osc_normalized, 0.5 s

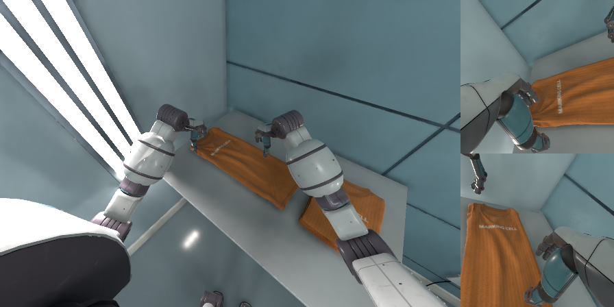R 703 34 175, -1 0 -100, 89 45 -1, 80, tips 21 8 153, 30 108 155, 5 109 155. L 645 353 175, 0 0 -100, -100 -6 0, 80, tips 21 -8 153, 30 -108 155, 6 -109 154. Base. Head 17 49. Camera 128 23 747, 63 20 -75, 30 -96 0

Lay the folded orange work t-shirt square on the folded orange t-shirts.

[0.264, 0.018, -0.116, 0.004, -0.008, 0.332, -0.44, 0.000, -0.015, 0.000, 0.000, 0.018, 0.000, 0.000, 0.016, 0.000, -0.059, -0.321, -0.119, 0.004, -0.001, 0.399, -0.44, 0.006, 0.014, 0.000, 0.000, -0.008, 0.000, 0.000, -0.018, 0.000, 0.000, 0.000, 0.000, 0.000, 0.000]
